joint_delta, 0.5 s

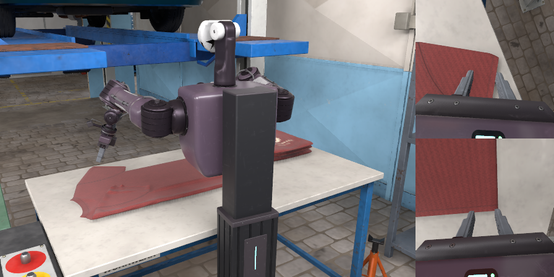R joints 101 14 -124 55 -69 26 -144, 629 -166 64, 0 1 -100, 99 13 0, 39. L joints 99 17 -132 45 -70 12 11, 676 331 63, 14 33 -93, 94 -35 1, 44. Torso joints 697. Base. Camera -1063 557 681, 87 -39 -30, -41 -91 0

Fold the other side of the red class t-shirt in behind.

R493490495481503506495500 L489502514493504470452500 T501 B500500500
